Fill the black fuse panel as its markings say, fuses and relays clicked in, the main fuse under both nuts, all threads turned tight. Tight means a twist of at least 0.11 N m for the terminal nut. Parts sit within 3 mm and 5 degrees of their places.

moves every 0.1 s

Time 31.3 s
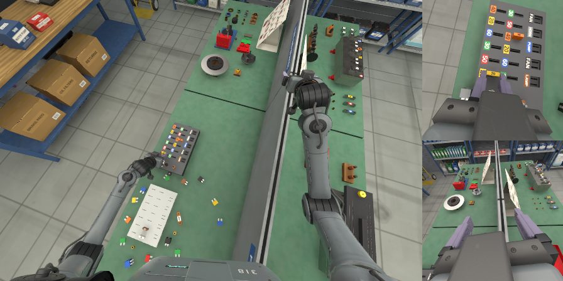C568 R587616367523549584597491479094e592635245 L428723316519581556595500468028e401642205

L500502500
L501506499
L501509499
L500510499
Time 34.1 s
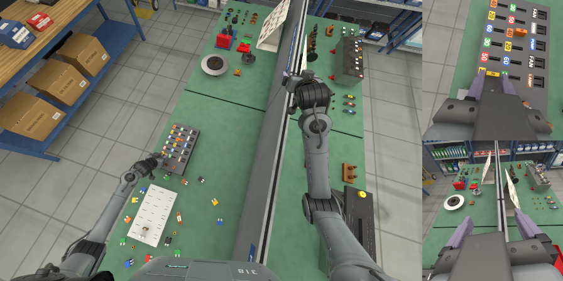C568 R588616367523549584597491479094e592635245 L428726316519581556595500468037e402642206

L499472499
L499471498500502503500
L501481495500506509500
L502491490501512517500
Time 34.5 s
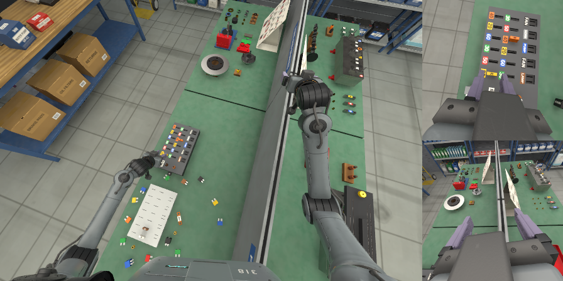C568 R587616367523549584597491479094e592635245 L428716315517582555594504466037e398640203

L503498483501519526500
L503501478499523532500
L504501478497525534500
L504500478496527535500
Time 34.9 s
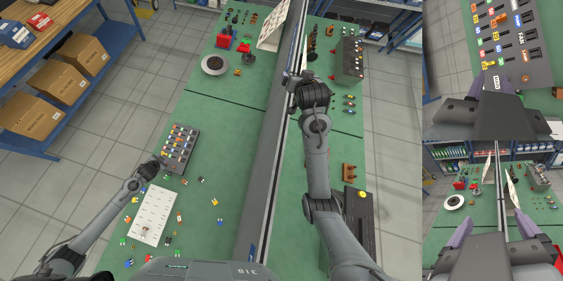C568 R588616367523549584597491479094e592635245 L429715306495585552565542437037e390635204

L503500476494527535500
L503500477492524533500
L503500481491521528500
L503500483491518524500
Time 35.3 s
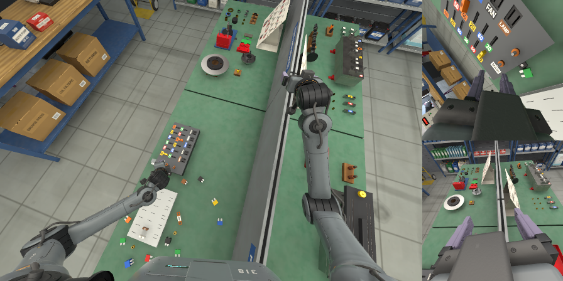C568 R588616367523549584597491479094e592634245 L431715296473583548513553416037e384630219

L503501483490517523500
L503501482488518524500
L504500481487518525500
L503503480485519526500
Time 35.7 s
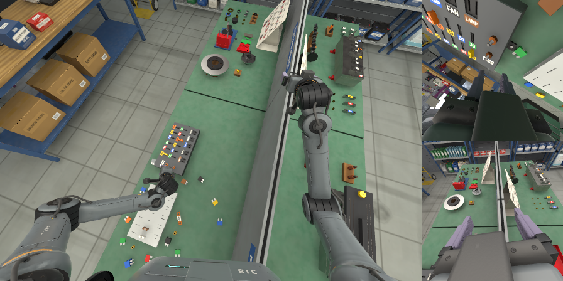C568 R587616367523549584597491479094e592635245 L432715288456578544473535410037e387626241

L503508480483520527500
L504519482485516523500
L504530488489510515500
L502532492493505507500
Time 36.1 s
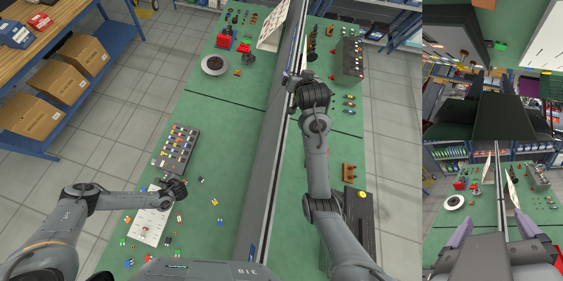C568 R587616367523549584597491479094e592635245 L432720282442570541447506415037e397630248

L501528497
L500519500500500500500
L501510500
L501504500
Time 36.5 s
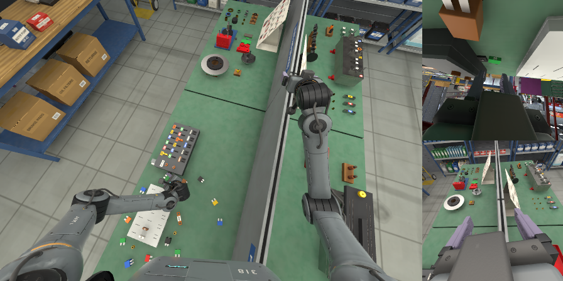C568 R587616367523549584597491479094e592635245 L433731281440569540445500417037e402634244

hold
hold
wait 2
L500502500
L501505500
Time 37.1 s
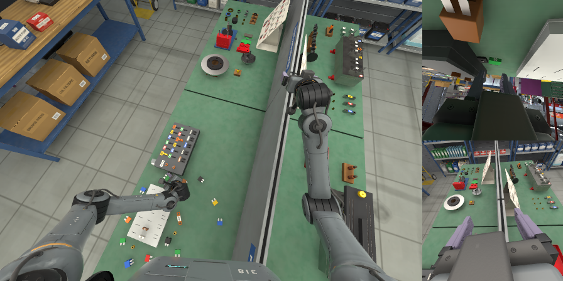C568 R587616367523549584597491479094e592635245 L433732281440569540445500417037e402635244

L501511499
L500516499
L500516499
L501513500
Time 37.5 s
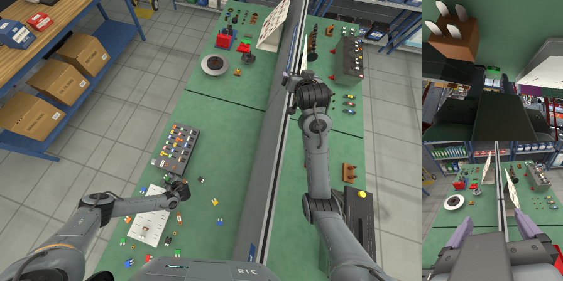C568 R587616367523549584597491479094e592635245 L433738281440569540445500417037e405638242

L500509500
L500505500
hold
hold
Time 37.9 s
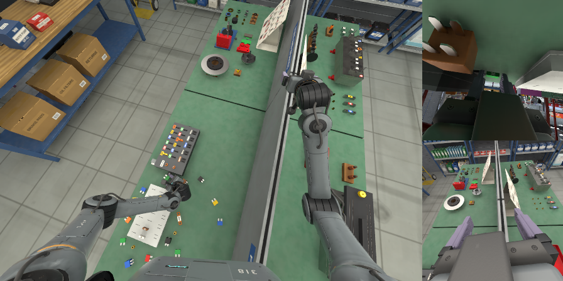C568 R587616367523549584597491479094e592635245 L433740281440569540445500417037e407639241

L500501500500500500463
hold
hold
hold
hold
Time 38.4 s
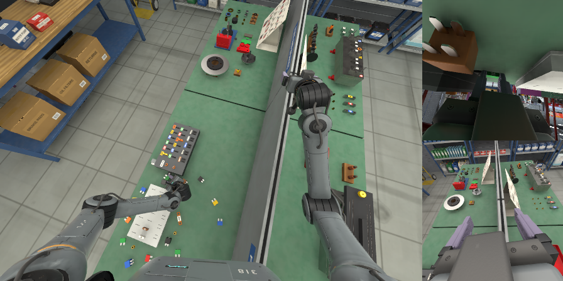C568 R587616367523549584597491479094e592635245 L433740281440569540445500417028e407639241

hold
L500499500
L500496500
L499485501
L500470501
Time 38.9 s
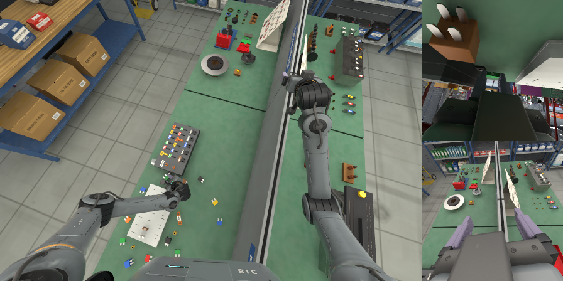C568 R587616367523549584597491479094e592635245 L433735281440569540445500417028e405637242

L500457501
L499447500
L499446500500499500500e480472525
L499453501501498499500
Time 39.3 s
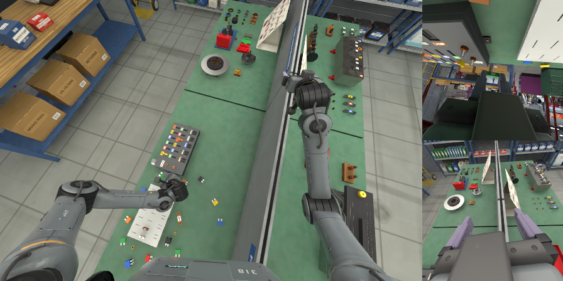C568 R587616367523549584597491479094e592635245 L433713281441570540445501416028e395626251

L501468504505496495500
L502483509511491487500
L504494514515486479500
L505500518519482472500
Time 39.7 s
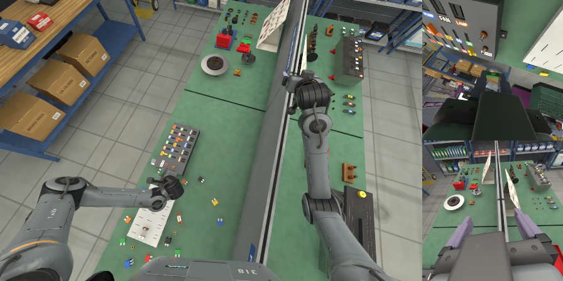C568 R587616367523549584597491479094e592635245 L434707286451576544463528411028e389620253

L506502519519480469500
L505501519517480469500e481511452
L504501518516480470500e481507450
L504500519514480469500e483502455
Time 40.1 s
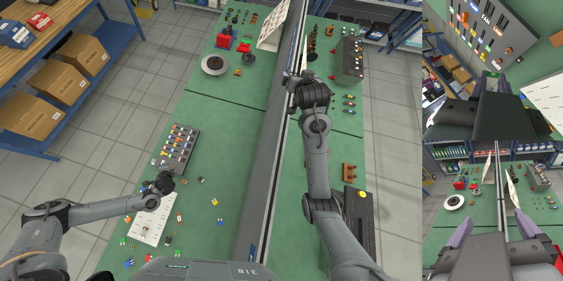C568 R587616367523549584597491479094e592635245 L437707294473581552511557418028e382623235

L505500520512479467500e487501458
L505500520511478465500e491501462
L506500520509477462500e496503466
L506500520507477461500e499503471
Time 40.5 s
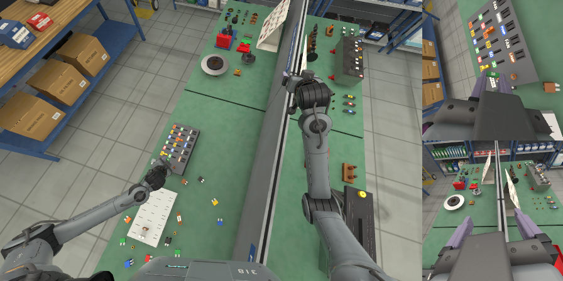C568 R587616367523549584597491479094e592635245 L439707303497580560565547441028e378624219

L506500519505477461500
L506502518502480464500
L504506516501483468500
L503516511500488477500
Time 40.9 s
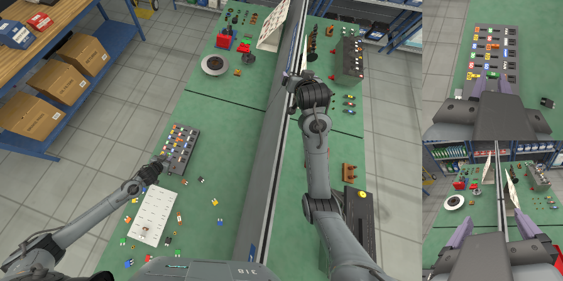C568 R587616367523549584597491479094e592635244 L441709311519573565594507465028e380627212

L502527505500494488500
L501529503500498495500
L501527501
L500518500
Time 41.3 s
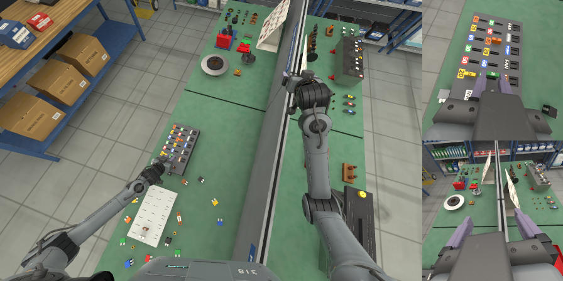C568 R587616367523549584597491479094e592635245 L441721312522572566595500468028e386632212

L500510499
hold
L500501500
hold
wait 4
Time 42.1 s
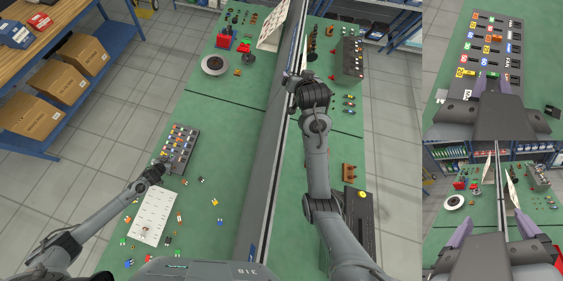C568 R587616367523549584597491479094e592635245 L441723312522572566595500468028e387633212

L500502500
L500504500
L500507500
L500510499
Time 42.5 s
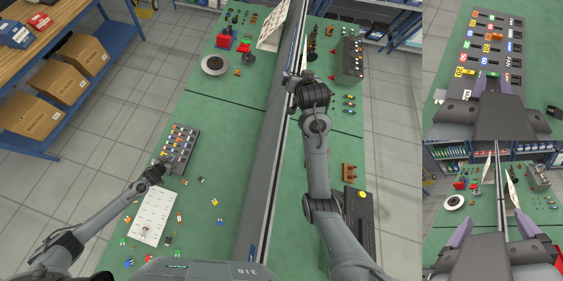C568 R587616367523549584597491479094e592635245 L441725312522572566595500468028e388634213

L500511498
L500511496
L499513495
L499515493
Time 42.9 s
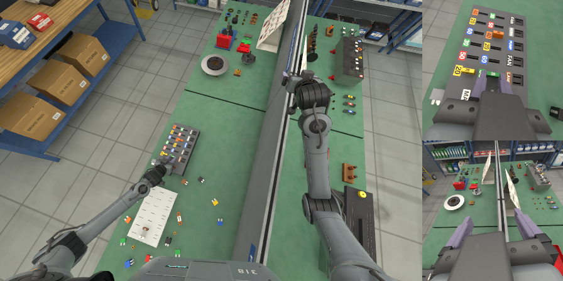C568 R587616367523549584597491479094e592635244 L441727311522570568595500468028e390635212

L499516493
L499515494
L499513493
L499511494
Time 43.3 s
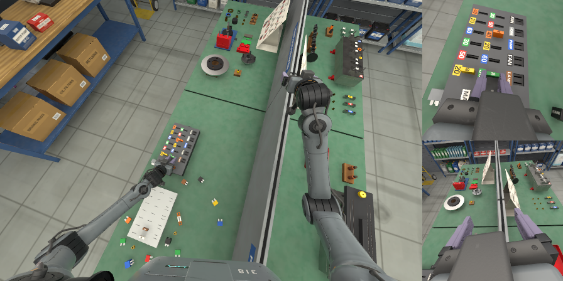C568 R587616367523549584597491479094e592635244 L441728311523570568595500468028e390636212

L500505497
L500500500
L500499500
hold
